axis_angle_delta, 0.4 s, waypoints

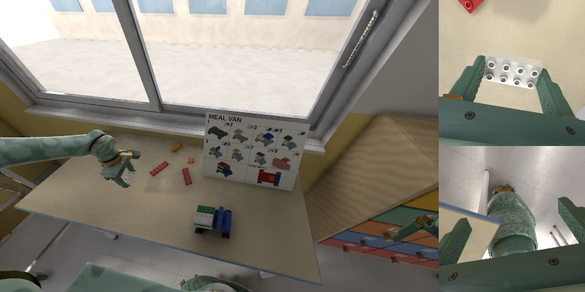R 295 -440 202, -16 1 -99, -76 -64 12, 110. L 415 466 69, 2 0 -100, -98 -18 -2, 62. Base. Camera 161 17 614, 68 14 -72, 20 -98 0

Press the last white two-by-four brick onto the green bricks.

right position: 0.0 0.0 0.0
left position: -2.0 -11.1 3.1; rotation: -0.02 0.01 1.00 26.3; gripper: 5.2
base: 0.0 0.0 0.0
